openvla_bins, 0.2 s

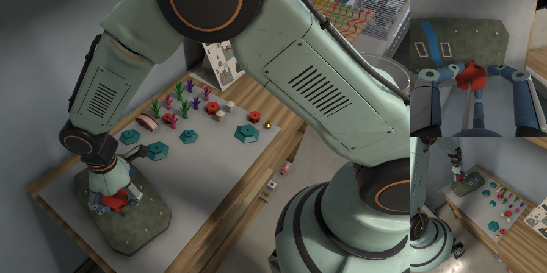R -209 155 691, 2 67 75, 20 73 -66, 54, tips 0 -38 146, 23 14 144, -34 20 147. Base. Camera 1516, 0 -66 -75

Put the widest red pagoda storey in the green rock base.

128 128 128 128 128 128 101 128 123 128 130 129 128 124 133 129 128 128 128
